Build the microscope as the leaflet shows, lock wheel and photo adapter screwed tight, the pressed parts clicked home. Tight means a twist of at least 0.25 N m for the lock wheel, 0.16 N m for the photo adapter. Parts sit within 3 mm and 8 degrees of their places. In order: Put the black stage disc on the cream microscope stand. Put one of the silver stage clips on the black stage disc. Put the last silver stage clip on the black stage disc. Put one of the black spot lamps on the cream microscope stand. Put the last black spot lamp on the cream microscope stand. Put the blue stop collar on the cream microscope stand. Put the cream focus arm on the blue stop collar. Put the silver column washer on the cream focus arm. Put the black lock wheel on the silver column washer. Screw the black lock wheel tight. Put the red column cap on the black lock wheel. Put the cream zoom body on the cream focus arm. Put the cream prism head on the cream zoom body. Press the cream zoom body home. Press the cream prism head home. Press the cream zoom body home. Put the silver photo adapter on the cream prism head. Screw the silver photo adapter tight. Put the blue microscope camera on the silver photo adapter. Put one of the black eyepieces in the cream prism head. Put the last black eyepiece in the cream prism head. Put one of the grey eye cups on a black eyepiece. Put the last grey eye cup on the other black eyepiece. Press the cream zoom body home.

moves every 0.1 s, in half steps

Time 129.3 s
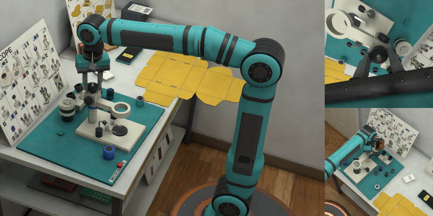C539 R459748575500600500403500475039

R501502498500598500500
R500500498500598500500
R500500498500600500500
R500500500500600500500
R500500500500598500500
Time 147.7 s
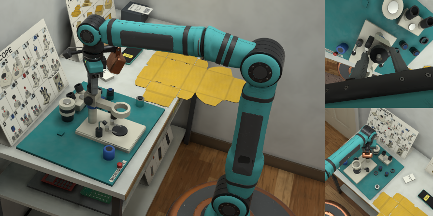C539 R459749575500600500466500594048

hold
R500496500500476500500
R500496500500434500500
R501498498500394500500
R503498499500370500500
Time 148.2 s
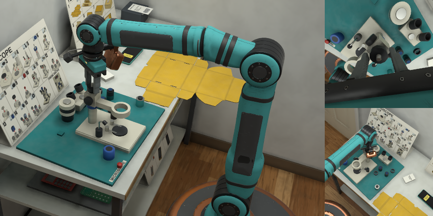C539 R459749575500600500434500575048

R503498500500360500500
R501498499501358501500
R502498499501358502500
R501498497501358502500
R502498500500356500500
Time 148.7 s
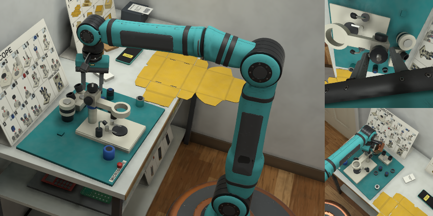C539 R459749575500600500401500485048

R502498500500356500500
R502498500500358500500
R503496499500358500500
R503496500500358500500
R502496499500358500500
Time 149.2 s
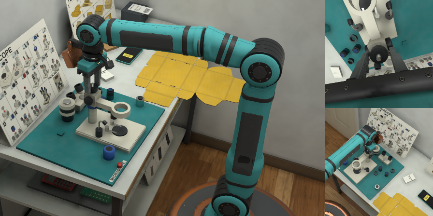C539 R459749575500600500460500408048

R502498499498358501500
R502498499498358501500
R502498500498356500500
R502498500500356500500
R502498501500356500500
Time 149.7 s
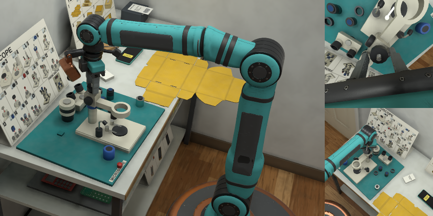C539 R459749575500600500556500417048

R503498499500358500500
R501498498500358500500
R502498499500358500500
R502498499500358500500
R502498499500358500500
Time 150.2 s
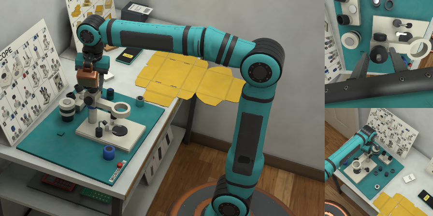C539 R459749575500600500600500503048

R502498500500358500500
R502498498500358500500
R501498498500380500500
R501498498500424500500
hold
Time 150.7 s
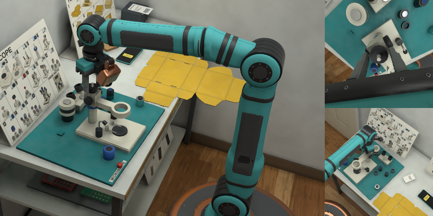C539 R459749575500600500567500575048

hold
hold
hold
R503496500500500500460
R503496500500500500460
R502496499500500500461
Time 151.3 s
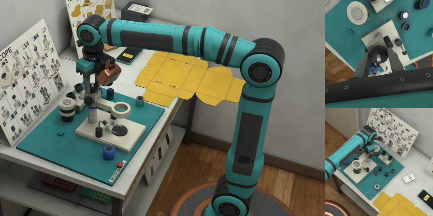C539 R459749575500600500565500576039

hold
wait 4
R502496499500544500500
R502498499500588500500
R501496499500626500500
R501496498500638500500
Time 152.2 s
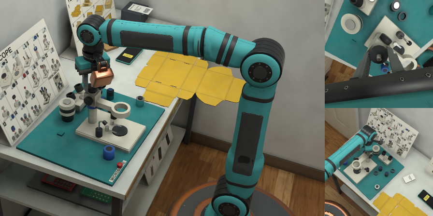C539 R459749575500600500592500538039

R503496499500642500500
R502496499500642500500
R502496500500642500500
R502496500500642500500
R502496499500642500500
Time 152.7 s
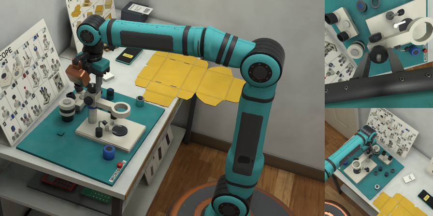C539 R459749575500600500582500443039

R502496499500644500500
R502496499500644500500
R501498498500644500500
R501498498500642500500
R500496498500642500500
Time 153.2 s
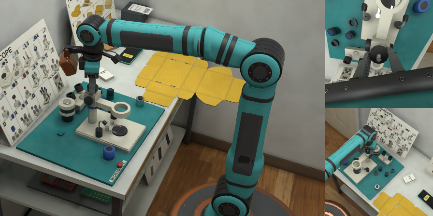C539 R459749575500600500495500400039

R502498500500642500500
R502498500500642500500
R502498499500644500500
R502498499500644500500
R501498499500644500500
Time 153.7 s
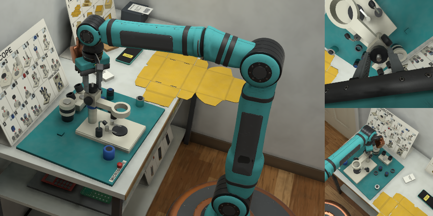C539 R459749575500600500413500451039

R500498500500642500500
R502498501500642500500
R502498500500642500500
R502498500500642500500
R502498500500642500500
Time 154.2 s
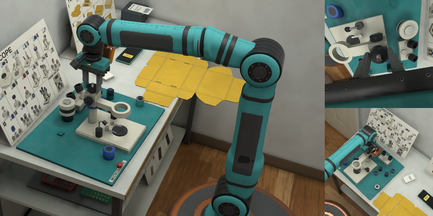C539 R459749575500600500412500547039

R502498499500644500500
R502498499500636500500
R503498500500598500500
R503498499500554500500
hold
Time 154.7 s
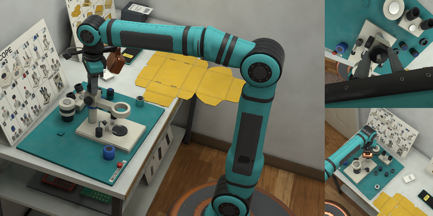C539 R459749575500600500465500594039

hold
hold
hold
R502496501500502500514
R502496501500502500508
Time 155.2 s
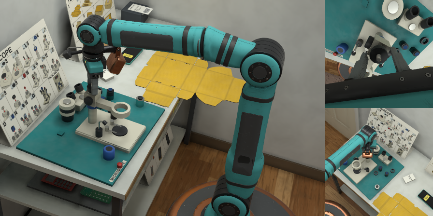C539 R459749575500600500466500594052

hold
R501498498
R501498498500474500500
R503498499500432500500
R503498499502392501500
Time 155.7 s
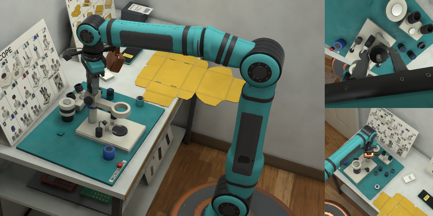C539 R459749575500600500448500586047

R503498499502370501500
R501498498500360500500
R501498499500358500500
R502498499500358500500
R502498499501358502500
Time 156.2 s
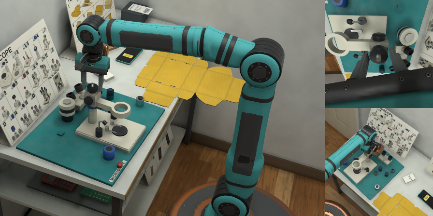C539 R459749575500600500400500505047

R502498498500358502500
R502498498500358500500
R502498499500358500500
R503498499500356500500
R503498500500356500500
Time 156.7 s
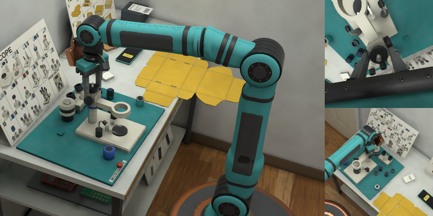C539 R459749575500600500442500418047

R503498500500356500500
R502498499500358500500
R502496499498358501500
R502496500498358500500
R502496500498358500500
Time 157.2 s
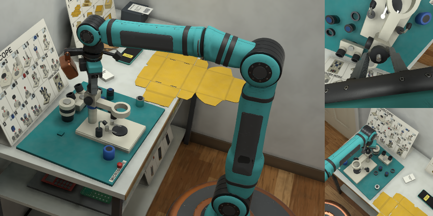C539 R459749575500600500538500408047

R500498500500358500500
R501498498500358500500
R501498498500358500500
R502498499500358500500
R502498499500356500500
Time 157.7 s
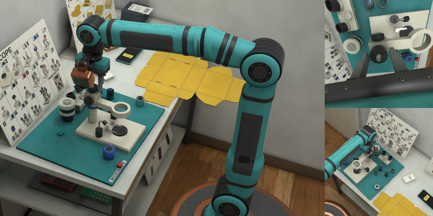C539 R459749575500600500598500483047

R502498499500356500500
R502498500500356500500
R502498500500358500500
R503498499500382500500
R501498498500424500500
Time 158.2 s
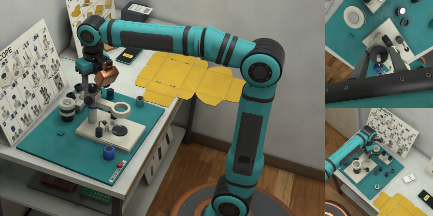C539 R459749575500600500571500570047

hold
hold
hold
hold
R503496500500500500460
R503496500500500500460
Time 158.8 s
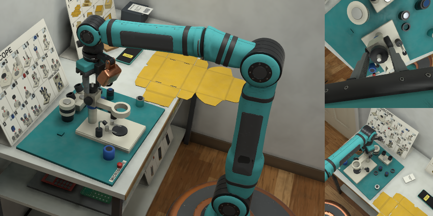C539 R459749575500600500564500576040

R502496499500500500461
hold
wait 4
R502496499500544500500
R502498499500588500500
R501498499500624500500
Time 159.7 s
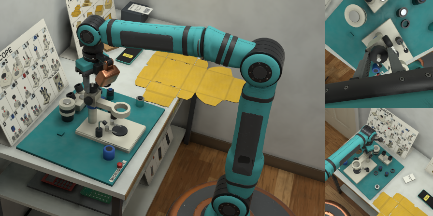C539 R459749575500600500578500563039

R503498500500634500500
R503498499500638500500
R503498499500638500500
R502498498500640500500
R502498500500640500500
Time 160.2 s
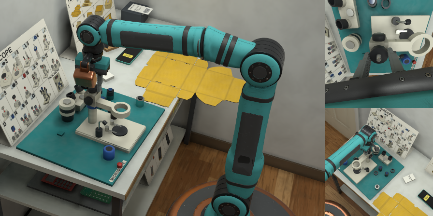C539 R459749575500600500596500472039

R502498499500640500500
R502498499500638500500
R502498499500638500500
R501496498500638500500
R503496499500640500500
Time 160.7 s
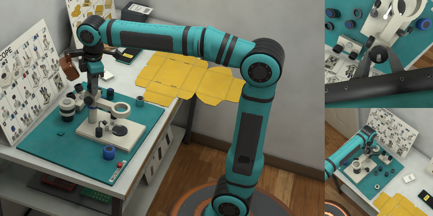C539 R459749575500600500531500405039

R503496499500640500500
R502496500500640500500
R502496500500632500500
R502496499500596500500
hold
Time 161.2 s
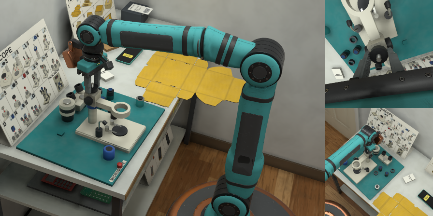C539 R459749575500600500442500418039

hold
hold
hold
hold
R502496499500510500500
R502496499500520500500
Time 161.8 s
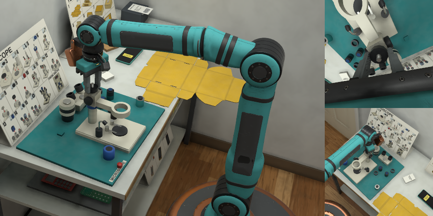C539 R459749575500600500435500424039

R502496499500528500500
R501496499500530500500
R503496500500532500500
R503496500500530500500
R503496500500530500500
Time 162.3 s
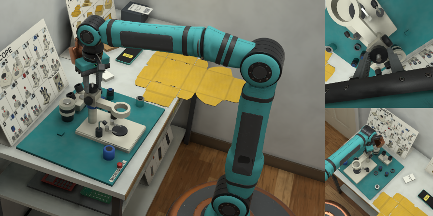C539 R459749575500600500421500439039

R503496500500530500500
R503496500500532500500
R503496499500532500500
R503496499500532500500
R503496499500530500500
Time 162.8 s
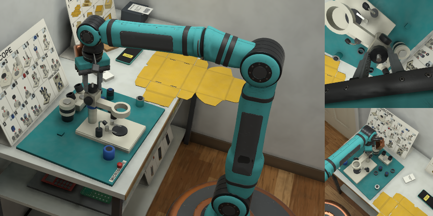C539 R459749575500600500409500458039

R503496499500530500500
R503496499500530500500
R503496499500532500500
R503498499500532500500
R502496499500530500500
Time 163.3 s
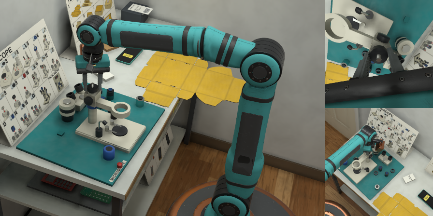C539 R459749575500600500402500479039

R502496498500530500500
R502496498500530500500
R502496498500532500500
R502496500500532500500
R502498500500530500500
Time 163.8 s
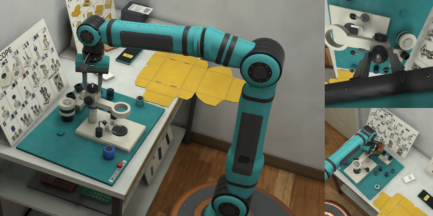C539 R459749575500600500400500500039

R502498500500530500500
R502498500500530500500
R502498500500532500500
R502498500500532500500
R502498500500532500500
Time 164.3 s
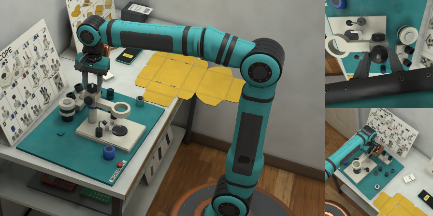C539 R459749575500600500402500521039

R502496500500532500500
R502498499500532500500
R502498499500530500500
R502498499500526500500
R502498499500520500500
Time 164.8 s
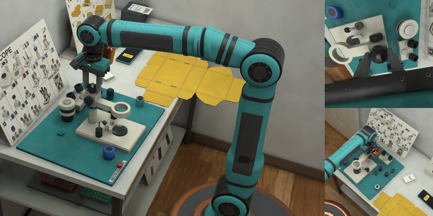C539 R459749575500600500409500541039

R502498499500514500500
R502498499500512500500
R502498499500512500500
R502498499500512500500
R502498499500512500500
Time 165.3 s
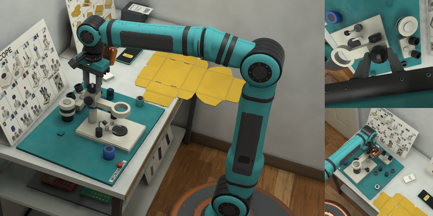C539 R459749575500600500413500549039

R502498499500512500500
R502498499500512500500
R502498499500512500500
R502498499500512500500
R502498499500512500500
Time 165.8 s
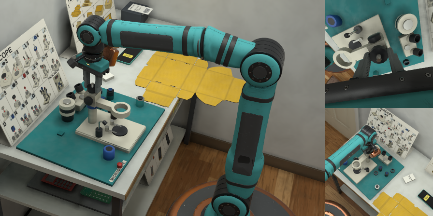C539 R459749575500600500416500555039

R502498499500512500500
R502498499500512500500
R502498499500512500500
R502498499500512500500
R502498499500498500500
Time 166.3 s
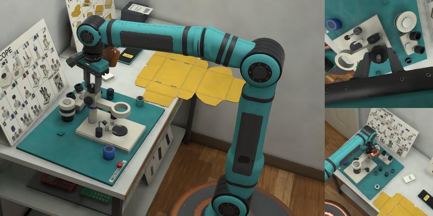C539 R459749575500600500420500560039

R502498499500496500500
hold
hold
hold
hold
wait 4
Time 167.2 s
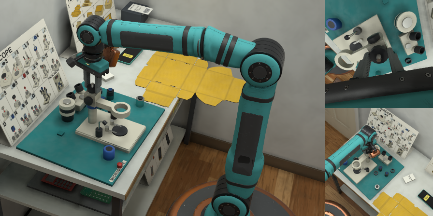C539 R459749575500600500420500559039

R502498499500500500500
R502498499500502500500
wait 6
R502500499
hold
hold
R502500499500504500500
R502500499500506500500
hold
hold
hold
hold
hold
